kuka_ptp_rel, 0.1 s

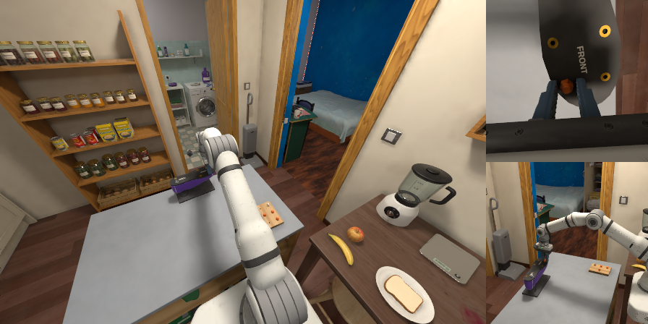R joints 3 57 59 0 64 -89, 761 -43 151, -1 0 -100, 100 -8 -1, 25. Torso joints 606. Base. Camera 1 111 791, 71 -36 -61, -45 -89 0

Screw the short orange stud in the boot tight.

PTP_REL {A1 0.18, A2 -0.10, A3 0.23, A4 0.45, A5 -0.21, A6 -12.80}
